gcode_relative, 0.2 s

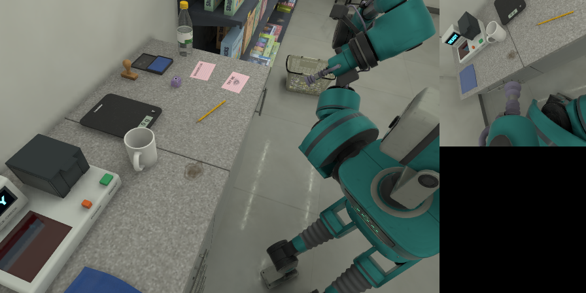R 167 -256 309, 59 -39 -71, -78 -52 -35, 40. Camera 558 69 627, -33 -56 -76, -90 44 7

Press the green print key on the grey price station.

G4 P0
